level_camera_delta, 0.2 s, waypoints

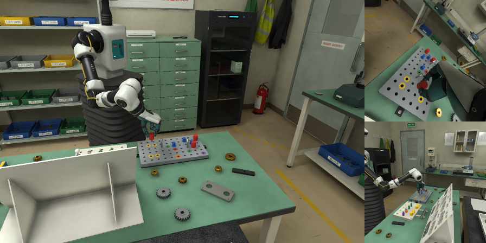R -124 517 898, -1 100 1, 94 0 35, 10, tips 15 28 124, 15 60 126, 6 45 63, -10 43 56, -22 42 51. Base. Camera 624, 1 45 89, 100 -3 0

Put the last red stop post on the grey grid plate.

R560510500499518499490t502519494i503481493m500500500r500500500l501499501 B500500500
